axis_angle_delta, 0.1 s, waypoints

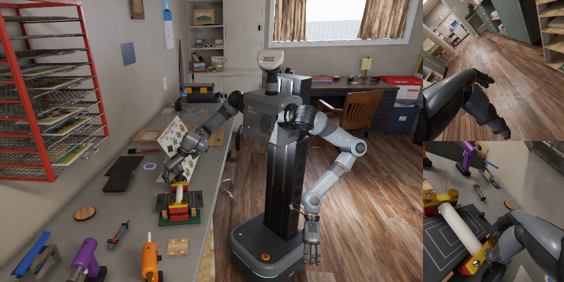R 592 -104 866, 1 2 -100, 98 -21 1, 33, tips 16 23 124, 26 73 125, 6 72 125, -13 40 65. L 241 435 634, 0 0 -100, -71 -70 0, 96, tips 17 13 122, 29 -106 123, 6 -107 125, -18 -107 121. Base. Camera 1056 926 1568, -51 -76 -41, -82 57 -4

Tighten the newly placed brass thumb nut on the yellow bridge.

right position: 0.0 -0.5 0.0; rotation: 0.03 0.66 0.75 0.3; gripper: 3.2; thumb: 0.0 0.0 0.0; index: 0.0 -0.2 0.0; middle: 0.0 -0.1 0.0; ring: 0.0 0.0 0.1
left position: 0.0 -0.1 0.0
